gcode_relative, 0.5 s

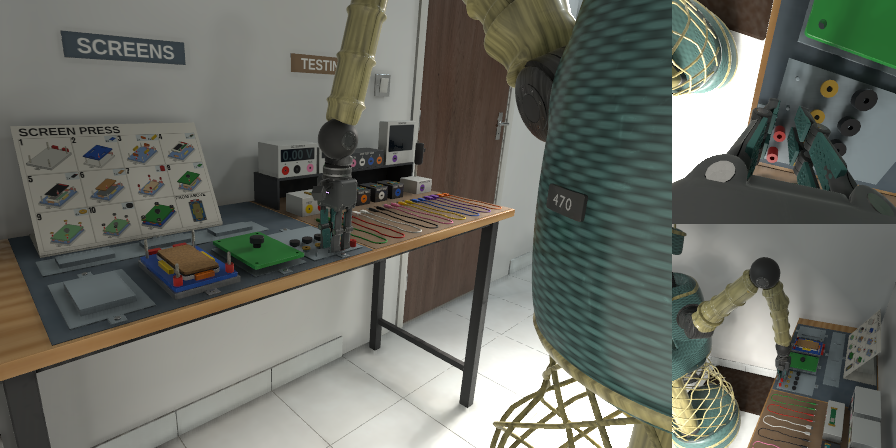R 386 -521 25, 0 0 -100, 58 -82 0, 23. Base. Camera 487 412 349, -10 -95 -29, -99 10 3

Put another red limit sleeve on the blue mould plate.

G91 G1 X0.3 Y0.3 Z-0.1 A0.0 B0.0 C0.0 S0.1
